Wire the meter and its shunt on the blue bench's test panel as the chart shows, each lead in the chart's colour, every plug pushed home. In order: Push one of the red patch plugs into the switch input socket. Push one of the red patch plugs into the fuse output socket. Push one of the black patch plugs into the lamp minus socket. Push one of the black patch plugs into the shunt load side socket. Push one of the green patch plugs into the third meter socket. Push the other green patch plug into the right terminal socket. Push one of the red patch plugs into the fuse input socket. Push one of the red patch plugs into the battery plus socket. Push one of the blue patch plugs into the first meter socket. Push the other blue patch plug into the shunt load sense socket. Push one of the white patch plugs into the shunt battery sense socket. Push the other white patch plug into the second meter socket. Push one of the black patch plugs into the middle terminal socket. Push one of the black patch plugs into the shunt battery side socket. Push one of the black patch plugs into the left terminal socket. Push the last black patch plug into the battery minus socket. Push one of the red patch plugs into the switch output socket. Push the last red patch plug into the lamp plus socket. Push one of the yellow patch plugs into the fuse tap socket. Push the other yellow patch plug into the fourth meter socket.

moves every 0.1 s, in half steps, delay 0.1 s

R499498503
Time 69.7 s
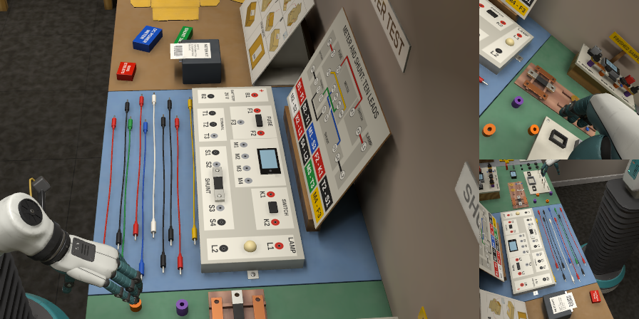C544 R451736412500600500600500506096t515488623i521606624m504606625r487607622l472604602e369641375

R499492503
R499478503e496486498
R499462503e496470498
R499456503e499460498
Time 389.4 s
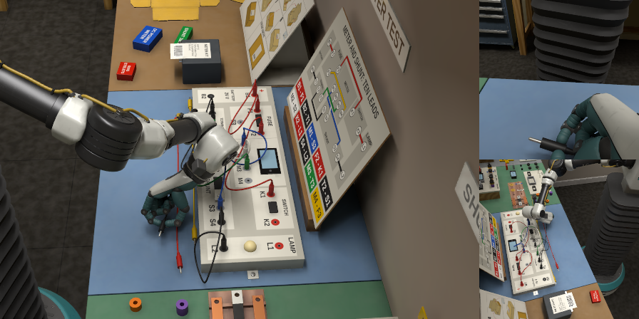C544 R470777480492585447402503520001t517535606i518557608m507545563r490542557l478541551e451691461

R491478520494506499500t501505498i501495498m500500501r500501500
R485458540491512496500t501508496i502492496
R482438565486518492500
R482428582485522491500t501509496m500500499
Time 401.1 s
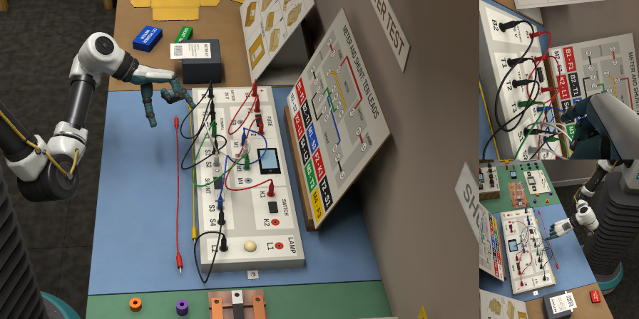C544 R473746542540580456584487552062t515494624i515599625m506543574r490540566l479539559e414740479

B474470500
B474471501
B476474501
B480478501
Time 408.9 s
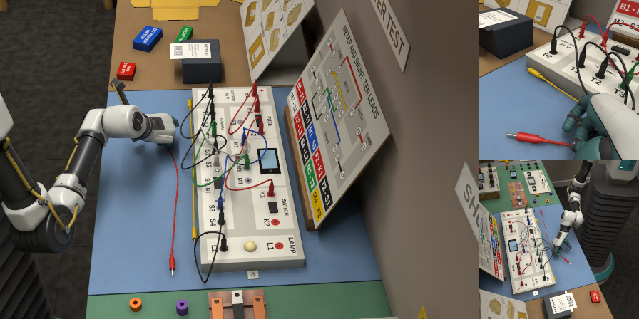C544 R458777558476587544590503543028t516517608i516576608m506543574r490540566l479539559e415745452

R507484515503508498500t501512499i501488500
R507486515502508496500i501495500
R507490515502508496500i501495500
R507494515503508498500t500500501i500499499
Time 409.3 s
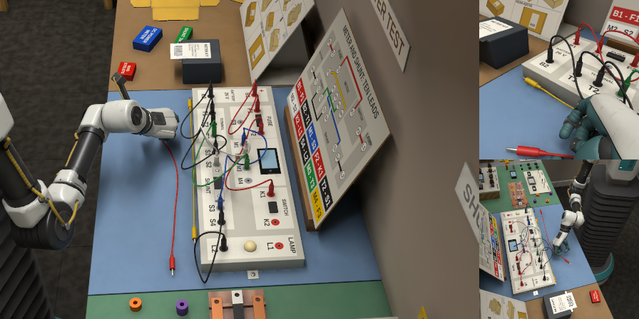C544 R459774560480586547592501538011t517529606i517566608m507543574r490540566l479539559e415745454

R507496515503508498500t500498499i502491497m500500499r500500499l500500499
R506500513502508499500t500497500i500499500m500501500r500500501l500500501
R506504513501508497500t501505497i501495498r500500499l500500499
R506504513502508496500t502516494i502489495m500500497r500500497l500500498
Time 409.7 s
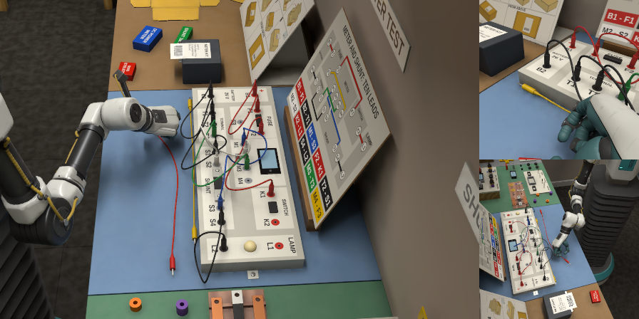C544 R461774563483585549594500533010t517528606i519561607m507544574r490540566l479539559e413745458

R506504510503508498500t500503499i500499499m499500500r500500499l501500500
R504502507502506499500t499497502i498506503m500500501r500500501l500500501
R502502503t499492504m500500502
R499500503501502497500
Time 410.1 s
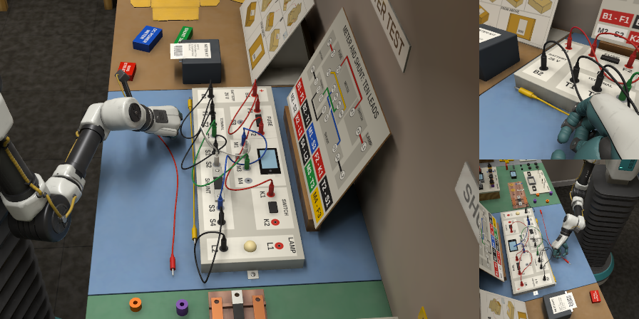C544 R463776565486585551596498529004t517533605i518561607m506544574r490540565l479539559e412746460

hold
hold
hold
hold
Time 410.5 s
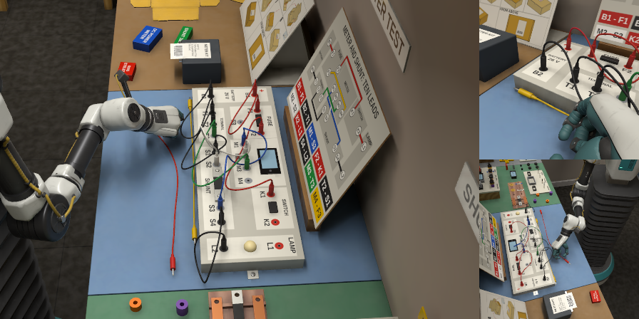C544 R463776565488585551596497528008t517530607i518563608m506544574r490540566l478539559e411746461

hold
R498498501
R498498504
hold
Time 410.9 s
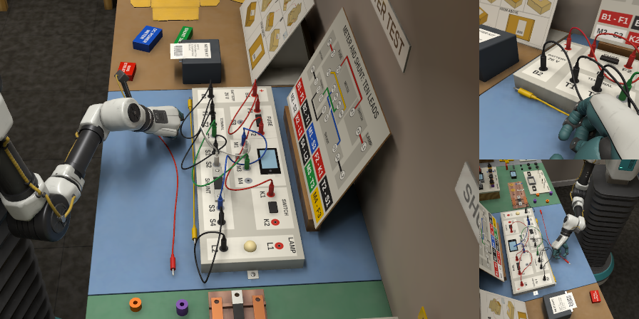C544 R463776565488585551596497528008t517530607i518563608m506544574r490540566l478539559e411746461

hold
hold
R492502503500488500500
R484506505500476500500
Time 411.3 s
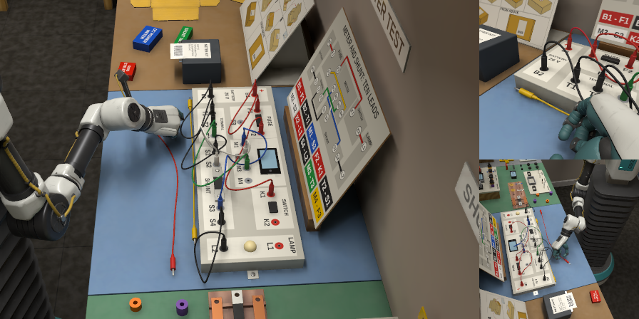C544 R463776566487585551596497528008t517530607i518563608m506544574r490540566l478539559e411746461

R480510505500468500500
R480510505500466500500
R480510505500466500500
R480510505501468502500
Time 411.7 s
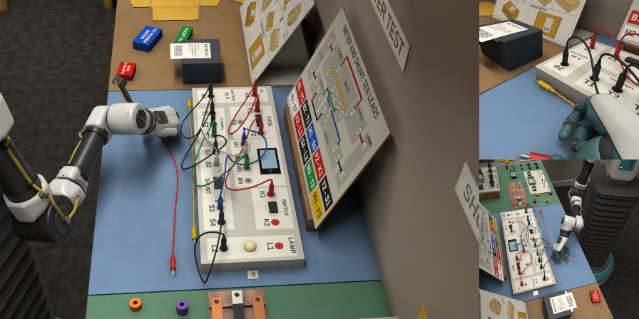C544 R459779567477585548588497548008t517530607i518563608m506544574r490540566l478539559e414745459

R485516507500480500500
R490520506
R494520506498498501500
R497516502
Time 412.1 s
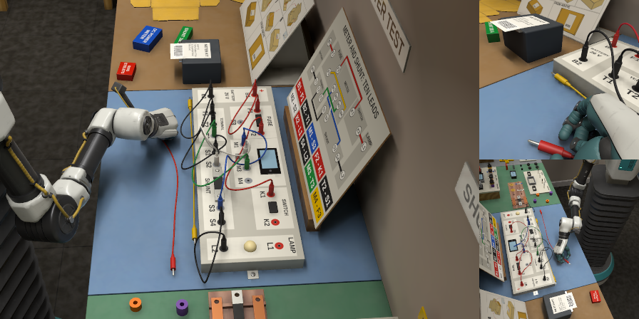C544 R456782568471585544581497558008t517530607i518563608m506544574r490540566l478539559e416745459

R498508501500500500500
hold
hold
hold
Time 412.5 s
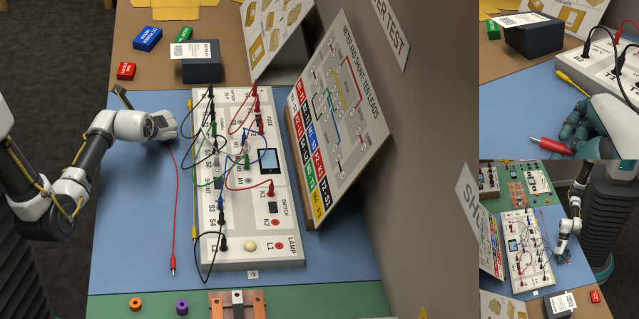C544 R456784568471585544581497558008t518531606i518563608m506544574r490540566l478539559e416745459

hold
Rt499505501i501495500
hold
Ri500495500
Ri500495500
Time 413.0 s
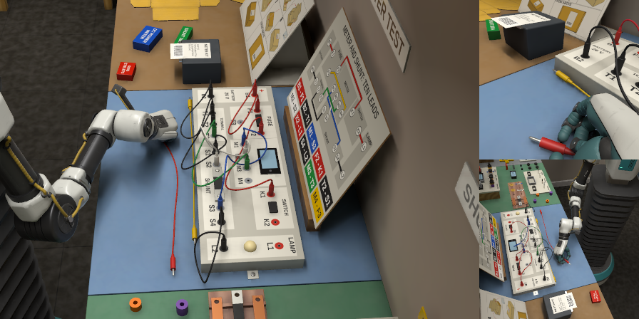C544 R456783568471585544581497558004t518533607i518560608m506544574r490540566l478539559e416745459

Rt499501500i500499500
Rt500501498i501496498m500500499
Rt500506497i502492496m500500497r500500497l501500497
Rt500509495i502490494
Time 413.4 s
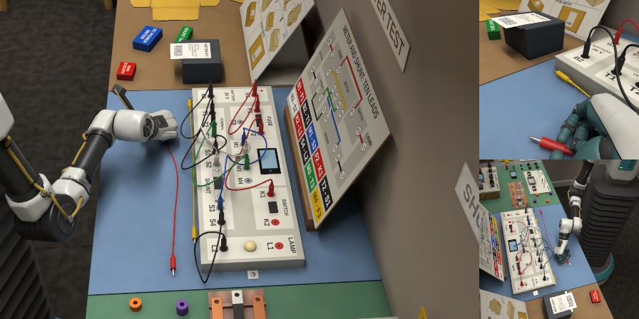C544 R456784568471585544581497558002t518534606i518558608m506544574r490540566l478539559e416745459

Ri501491495m500500497r500500497
Rt500509496m500500497r500500497l501500498
Rm500500497l501500498
R500494500m500500497r500500497l500500498
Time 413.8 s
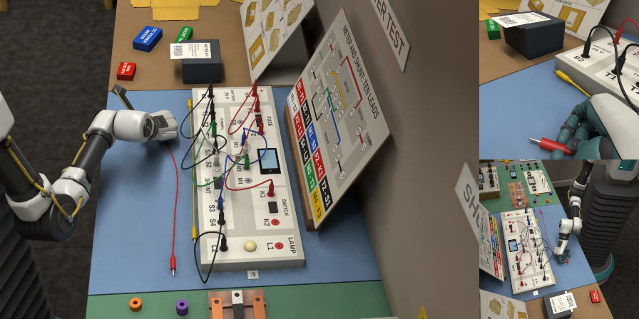C544 R456784568471585544581497558000t519535605i519556607m506544570r490540562l479539556e415745459

R500484500m500500497r500500497l500500498
R498474501t500507497i501492496m500500497l500500498
R497468499t500504498i501495498m500500497r500501497l500501498
R497468499i501496498m500500497
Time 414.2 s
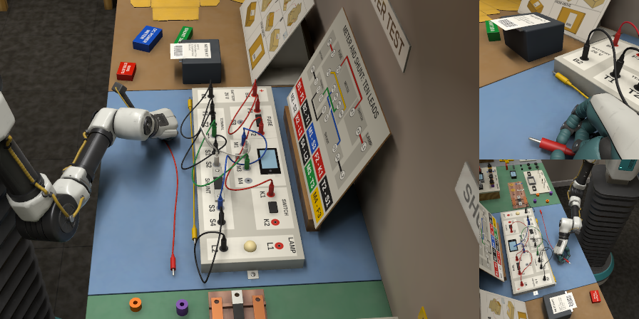C544 R456782568471585544581498558000t518535606i519556608m507544566r490540559l479539553e416745459

R497472499m500501498l500501499
R498482501r499502499l500501499
R498490501
hold
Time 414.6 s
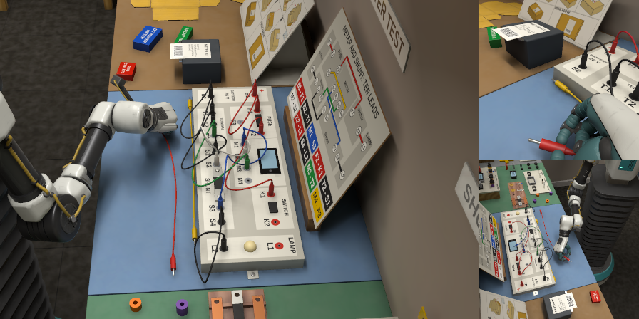C544 R456777568471585544581497558001t518535606i519556608m507544563r490541557l478541552e417744459

hold
hold
R500480486495502496500t500506497i501494496m500500501
R504458469489506493500t501508496i502492495
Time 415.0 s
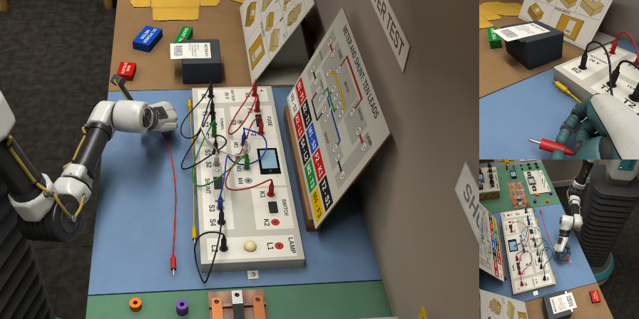C544 R456777568471585544581498558001t518535606i519556608m507545563r490543556l478541551e417744459

R512436450482510490500m500501500l500501500
R519426436476512489500t501510496i501491495m500500499
R530426427474514488500t501511495i501489494
R542432424472516489500t502513493i502487492
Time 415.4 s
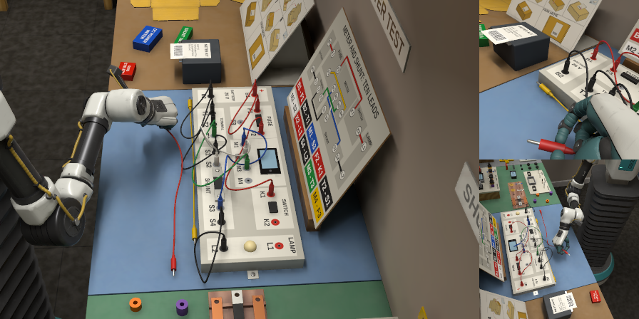C544 R459767559478591537584498554001t518535606i520556608m507545563r490543556l478542551e421743455

R556442427469516488500t502515492i502485491
R567450430468516490500t502517490i501484489
R575458435466516491500t503518489i504483488
R580462436468516490500
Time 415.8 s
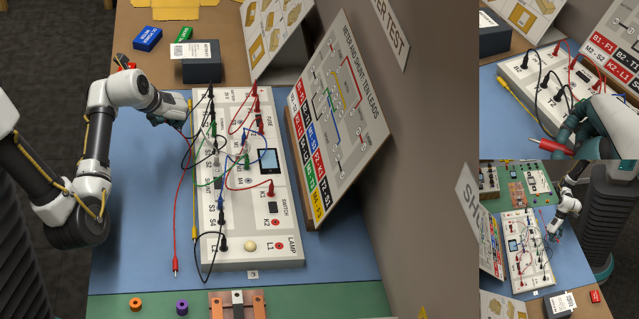C544 R470756544489597520590501544000t518535606i519556608m507545563r490543556l478542551e435736449

R581468438469516488500
R580472436469516488500t502516491i504485490r500501499l500500499
R579474434470518490500t501512494i503488493m500501499
R579476434470518490500t500509496i502491495
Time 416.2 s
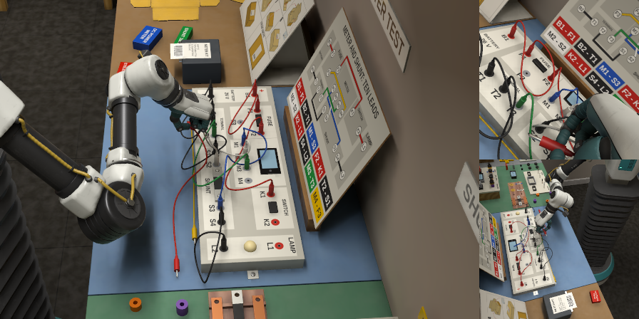C544 R486750531497600500594503534000t518535606i519556608m507545563r490543556l478542551e453722445

R580480431469516488500
R576484429469516488500
R577486426469516488500l501500500
R577488426468518490500
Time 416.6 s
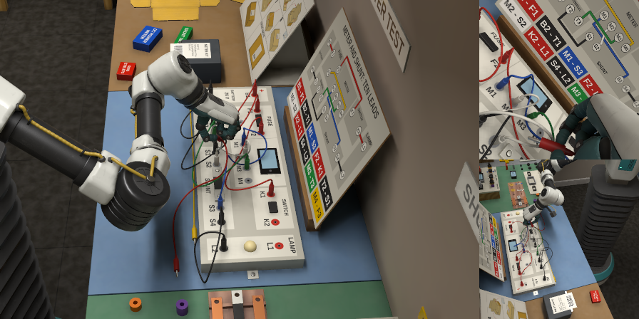C544 R503746516503598480598502522001t518535606i519556608m507546562r490543556l477542550e465705440

R576492425470518490500
R573498424471516492500t501510495i501490494m500499501
R570510423476514491500t501509496i501491495
R565526422480512494500t501510495i502490494
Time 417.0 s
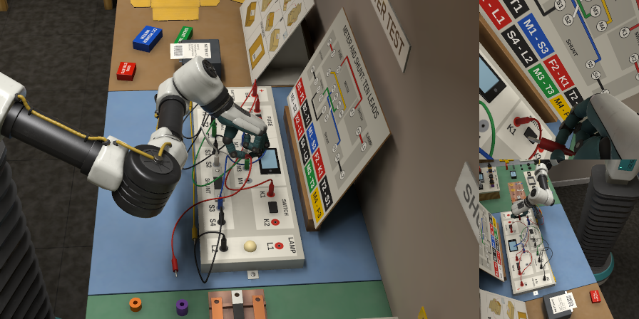C544 R518745501505592461599499510001t518535606i519556608m507545562r490543556l478542550e470695438

R556544423485510495500t501512494i502488493
R545560425488506496500t501511495i502489494
R530566434t501510495i501490494
R520560445496500498500t502512493i499489493
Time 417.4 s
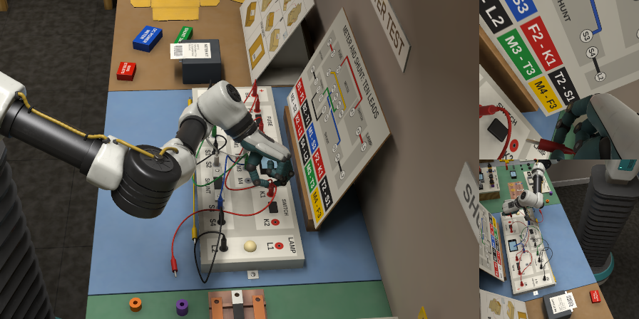C544 R530753485505586450600497504000t517535607i523555609m507545563r490543556l478542550e469695436

R510544459t503514492i498488492
R504532472t503510495i499491495m500501499
R500524486i502491495
R499524491
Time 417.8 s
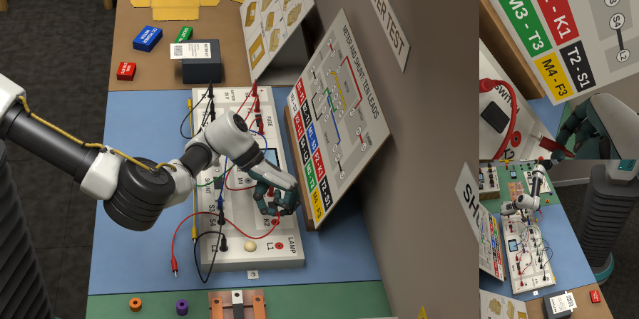C544 R534763476505586448600496504000t518535606i519555608m507545563r490543556l478542550e467698433

R499520494
R497514492
R497506492
hold
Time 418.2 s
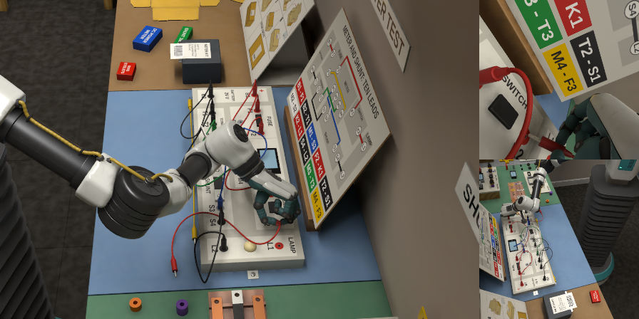C544 R534768475505586449600496504001t518535607i519555609m507546562r490543556l478542550e464703433

hold
hold
R497498502497500499500
hold
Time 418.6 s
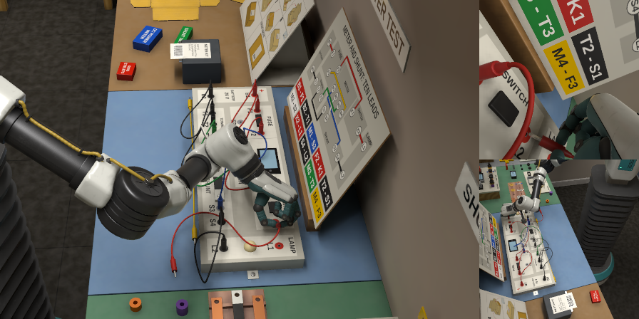C544 R534769474506586449600496504000t518535606i519555609m507546562r490543556l478542550e464702432

hold
R498496501t501511494i502490493m500499501
Rt501510495i502491494
R499496503496498500500i501490494
